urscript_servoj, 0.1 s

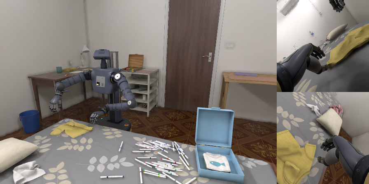R joints 67 37 -67 102 48 -78 49, 588 -121 198, -3 0 -100, 98 20 -3, 31, tips 15 24 124, 21 70 125, 4 70 125, -12 71 121, -28 73 109. L joints 36 47 -102 125 -49 -85 100, 413 131 63, 64 0 -77, -77 10 -63, 32, tips 15 -23 124, 21 -70 125, 4 -70 125, -12 -70 122, -28 -72 110. Torso joints 373. Base. Camera 1508 1233 791, -84 -46 -28, -48 88 0
servoj([1.1701, 0.6481, -1.1743, 1.7859, 0.8323, -1.3568, 0.8467]) # right
rq_move(171) # right
set_thumb([0.015, 0.024, 0.124]) # right
set_index([0.021, 0.070, 0.125]) # right
set_middle([0.004, 0.070, 0.125]) # right
set_ring([-0.012, 0.071, 0.121]) # right
set_little([-0.028, 0.073, 0.109]) # right
servoj([0.6311, 0.8157, -1.7792, 2.1864, -0.8605, -1.4825, 1.7460]) # left
rq_move(170) # left
set_thumb([0.015, -0.023, 0.124]) # left
set_index([0.021, -0.070, 0.125]) # left
set_middle([0.004, -0.070, 0.125]) # left
set_ring([-0.012, -0.070, 0.122]) # left
set_little([-0.028, -0.072, 0.110]) # left
set_torso([0.373])
set_base([0.000, 0.000, 0.0000])

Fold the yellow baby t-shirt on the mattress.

rq_move(172) # right
set_index([0.021, 0.071, 0.125]) # right
set_ring([-0.012, 0.072, 0.121]) # right
servoj([0.6269, 0.8214, -1.7793, 2.2087, -0.8650, -1.4933, 1.7332]) # left
rq_move(171) # left
set_middle([0.004, -0.071, 0.125]) # left
set_ring([-0.012, -0.070, 0.121]) # left
set_little([-0.027, -0.072, 0.110]) # left
set_base([0.000, 0.000, 0.0004])
